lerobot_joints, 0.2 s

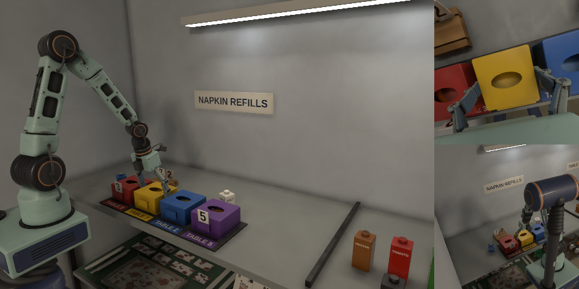R joints -9 15 -17 134 15 21 -20, 422 -37 61, 21 0 -98, 0 -100 0, 124. Torso joints 337. Base. Camera -323 -917 562, 77 58 -27, 60 -80 -3
{"j1.pos": -9.2, "j2.pos": 14.5, "j3.pos": -16.6, "j4.pos": 133.8, "j5.pos": 14.7, "j6.pos": 20.8, "j7.pos": -19.6, "grip.pos": 90, "t1.pos": 336.8, "forward.pos": 0.0, "left.pos": 0.0, "turn_left.pos": 0.0}

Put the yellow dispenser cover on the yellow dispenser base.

{"j1.pos": -9.1, "j2.pos": 14.5, "j3.pos": -16.6, "j4.pos": 133.8, "j5.pos": 14.7, "j6.pos": 20.8, "j7.pos": -19.6, "grip.pos": 97, "t1.pos": 336.8, "forward.pos": 0.1, "left.pos": 0.1, "turn_left.pos": 0.0}
